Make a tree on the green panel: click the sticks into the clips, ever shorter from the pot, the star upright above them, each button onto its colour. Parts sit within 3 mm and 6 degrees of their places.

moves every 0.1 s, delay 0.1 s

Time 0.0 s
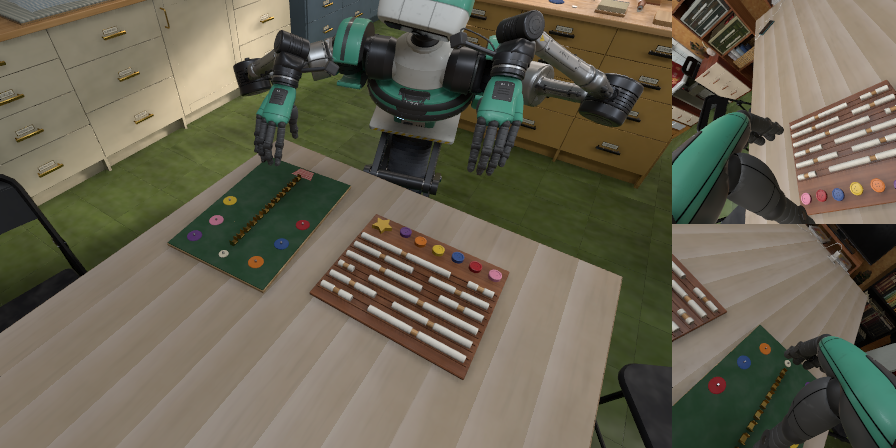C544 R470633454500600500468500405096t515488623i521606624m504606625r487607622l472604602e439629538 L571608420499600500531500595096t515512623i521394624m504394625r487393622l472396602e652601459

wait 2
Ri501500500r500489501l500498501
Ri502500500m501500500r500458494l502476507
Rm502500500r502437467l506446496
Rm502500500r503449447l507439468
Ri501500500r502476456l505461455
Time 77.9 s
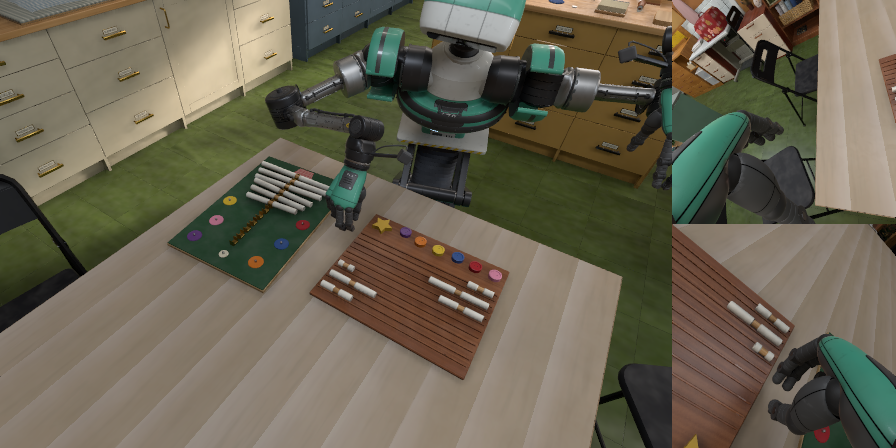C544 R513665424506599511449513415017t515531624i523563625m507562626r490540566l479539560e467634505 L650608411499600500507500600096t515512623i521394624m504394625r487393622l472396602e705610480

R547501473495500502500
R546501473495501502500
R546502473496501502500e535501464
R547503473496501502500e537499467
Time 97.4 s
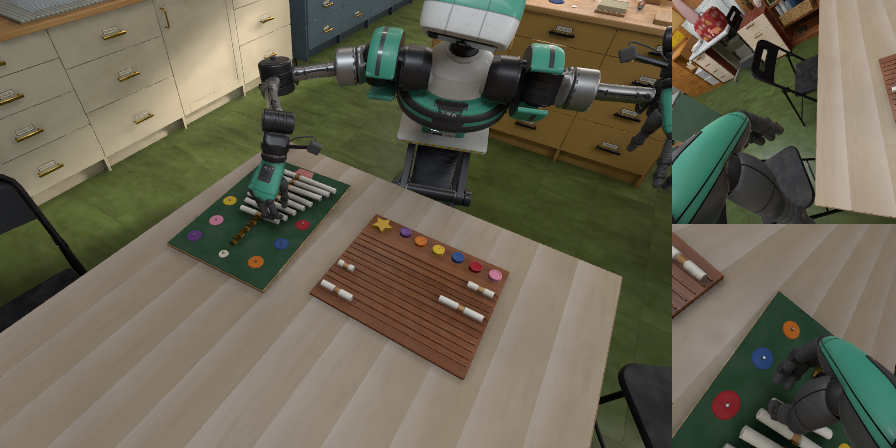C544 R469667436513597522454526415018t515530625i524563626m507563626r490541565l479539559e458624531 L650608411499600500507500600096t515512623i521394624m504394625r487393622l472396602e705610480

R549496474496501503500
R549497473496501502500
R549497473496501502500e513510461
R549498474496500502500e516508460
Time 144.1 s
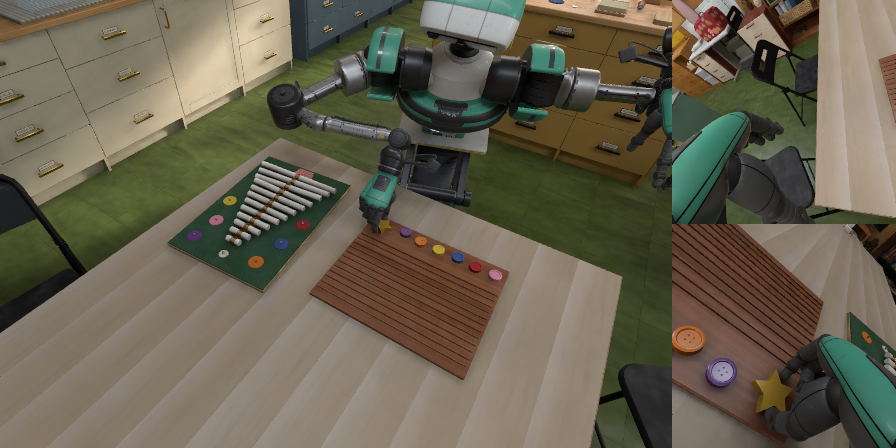C544 R530683442500600499448499414022t515522624i515574626m506543574r490540566l479539560e467633503 L650608411499600500507500600096t515512623i521394624m504394625r487393622l472396602e705610480

Rt500504500i500493500
Rt500504500i500492499
Rt500504500i500491499
Rt500504500i501491499
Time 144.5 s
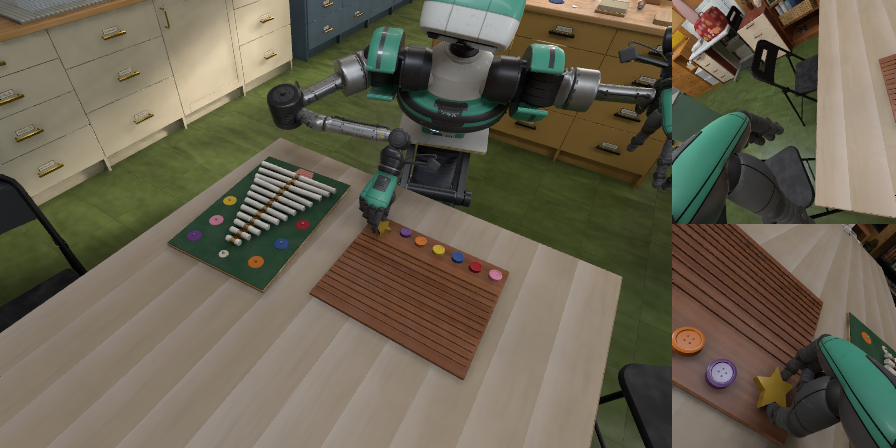C544 R530683442500600499448499414016t515527625i515573626m506543574r490540566l479539560e467633503 L650608411499600500507500600096t515512623i521394624m504394625r487393622l472396602e705610480

Rt500504500i501491499
Rt500499500i501495499
Rt500504499i501490498m500500499
Rt501509497i502485497m500500497r500500497l500500498
Rt501513496i502483496l501500497
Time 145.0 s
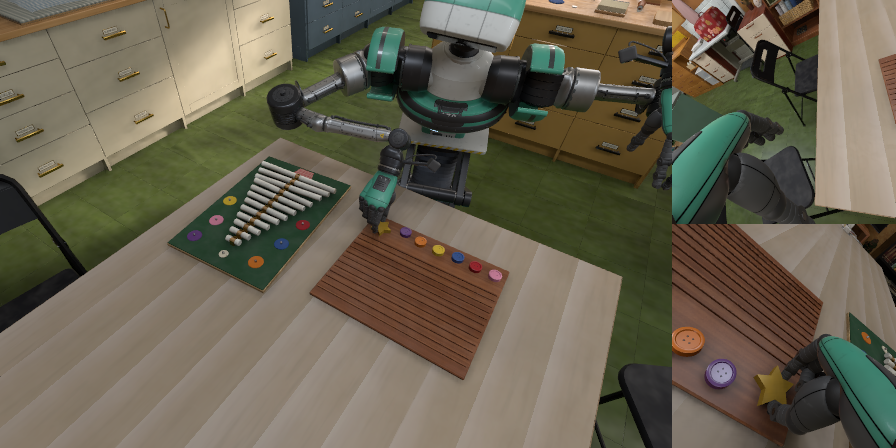C544 R530683442500600499448499414013t515530625i515572626m506543574r490540566l479539560e467633503 L650608411499600500507500600096t515512623i521394624m504394625r487393622l472396602e705610480

R501499502i502483496m500500497r500500497
R501496502t500510497m500500497r500500497l501501497
R500490501m500500497r500500497
R499485500t501512496i502486496m500500497r500500497l500500498
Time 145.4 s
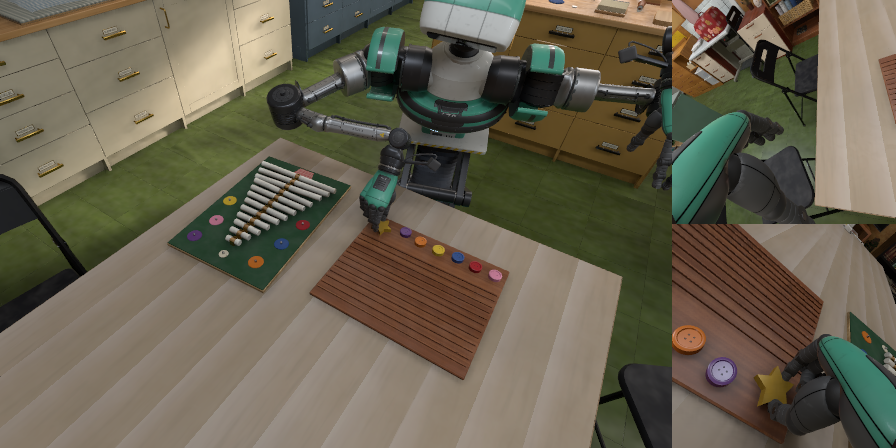C544 R530682442500600500448500414011t515531624i515569626m506543570r490540562l479539556e467633503 L650608411499600500507500600096t515512623i521394624m504394625r487393622l472396602e705610480

R494482499500504500500m500500497r500500497l500500498e498490499
R487481497500509500500e498489499
R476481494500514500500t501513497i502487497m500500497r500501497l500501498e496490504
R466483492500517500500e495492508
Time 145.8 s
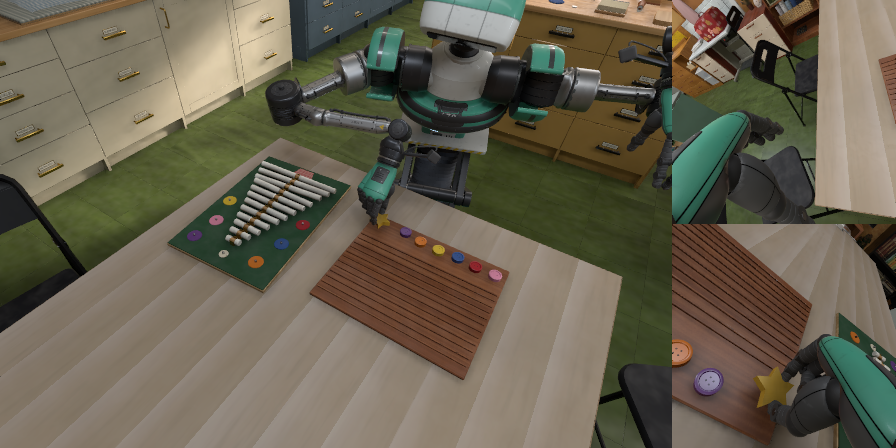C544 R528675441500600500443500418011t515530624i515568625m506543567r490540559l479540553e467629503 L650608411499600500507500600096t515512623i521394624m504394625r487393622l472396602e705610480

R458487490501519500500e493492511
R455490490501519500500m500501498r500501499l500501499e494493512
R454492489500519500500e494494512
R453494489500519501500e496495509
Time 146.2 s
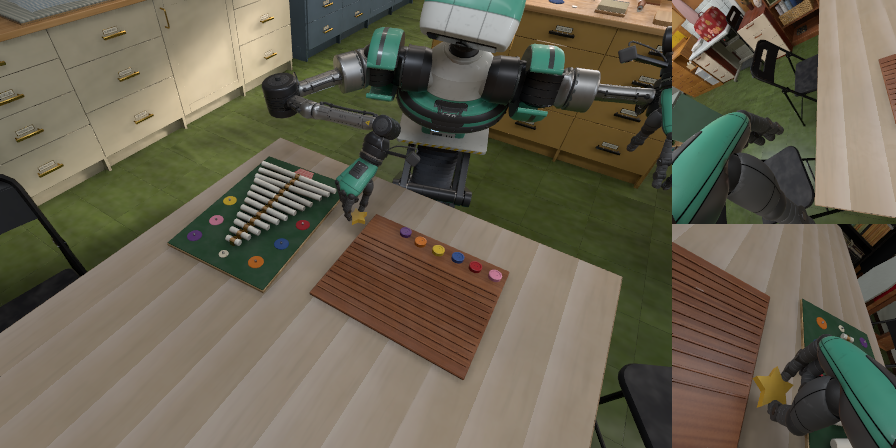C544 R511670438501600501424501436011t515530624i515568626m506543564r490541557l478541552e464626507 L650608411499600500507500600096t515512623i521394624m504394625r487393622l472396602e705610480

R453496489500519501500t502513496m500501499r499501499e497497507
R454495489500519500500e498497505
R453497489500519500500e499498503
R453498489500519501500e500498500
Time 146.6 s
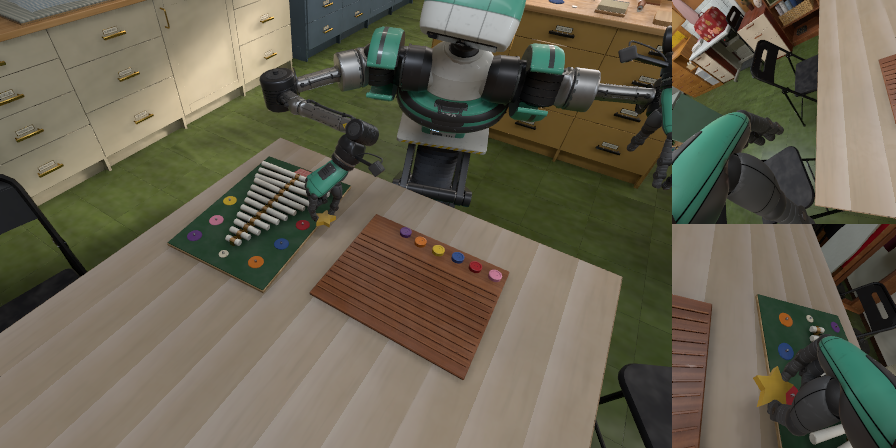C544 R491667433501600501409501459012t516530624i515569626m506545562r490542556l478542551e462624511 L650608411499600500507500600096t515512623i521394624m504394625r487393622l472396602e705610480

R453500489500519501500e501499497
R453501489500519501500e502500494
R453501488499519501500e503500492
R454501488499519501500e504500490
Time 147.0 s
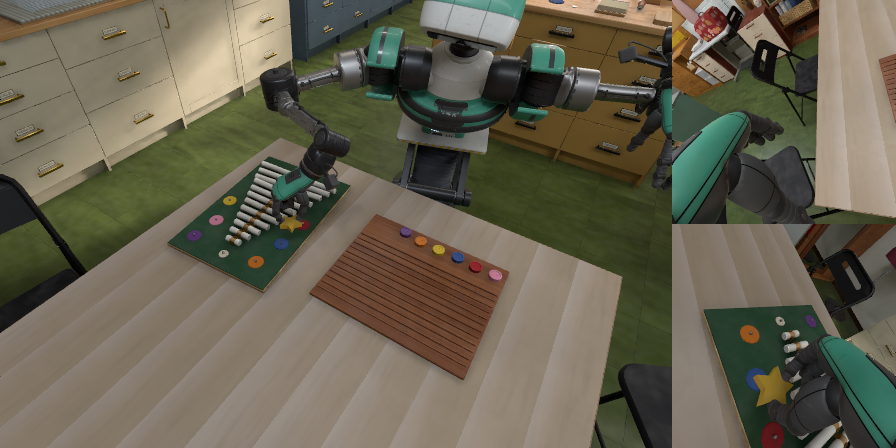C544 R471667429500600501401501486012t516530624i515569626m506545562r490542556l478542551e463624510 L650608411499600500506500600096t515512623i521394624m504394625r487393622l472396602e705610480

R454502489499519500500e505500487
R454504489500519500500
R455506489500519501500
R458507489499519501500
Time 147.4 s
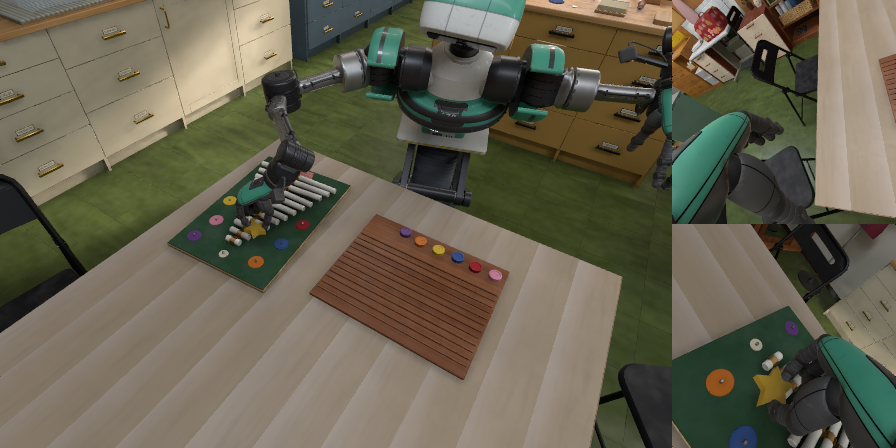C544 R451669424501600501401501515012t516530624i515569626m506545562r490542556l478542551e465624504 L650608411499600500507500600096t515512623i521394624m504394625r487393622l472396602e705610480

R465508491499518501500
R474509493500516501500
R484509495500513501500
R492508497499509501500
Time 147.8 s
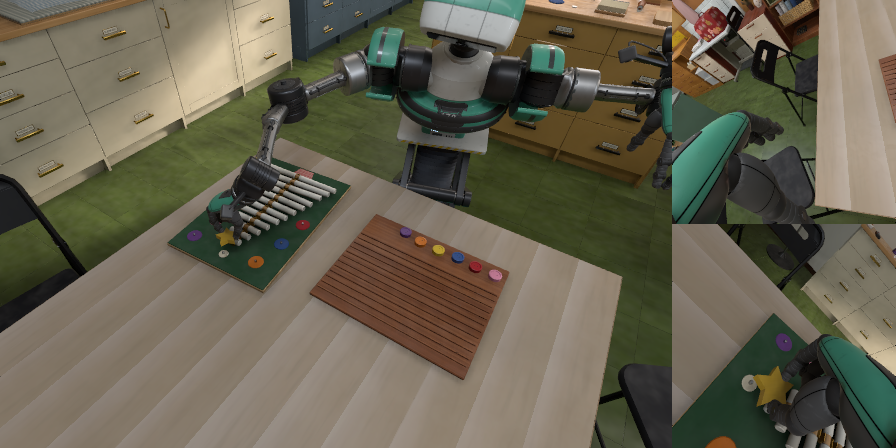C544 R436672421501600501408500540012t516530624i515569626m506545562r490542556l478542551e470625495 L650608411499600500507500600096t515512623i521394624m504394625r487393622l472396602e705610480

hold
R499501500
R500500500
hold
